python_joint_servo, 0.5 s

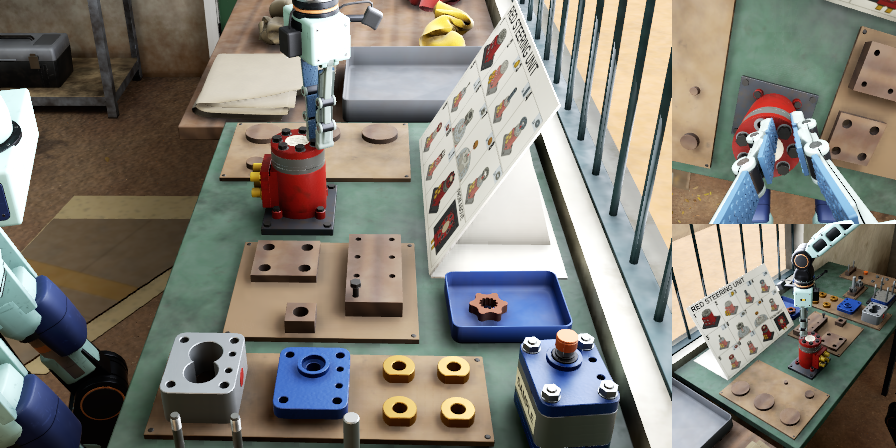R joints -3 31 1 103 -1 46 -11, 516 32 969, 0 0 -100, 26 -97 0, 19. Torso joints 400. Base. Camera 314 -1095 1527, 16 83 -53, 98 -21 -2
arm.servo_j([-0.047, 0.534, 0.022, 1.805, -0.013, 0.807, -0.190])
arm.gripper.move(0.019)
torso.move(0.400)
base.move(0.000, 0.000, 0.000)

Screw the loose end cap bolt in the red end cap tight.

arm.servo_j([0.154, 0.538, 0.294, 1.827, -0.211, 0.809, -1.167])
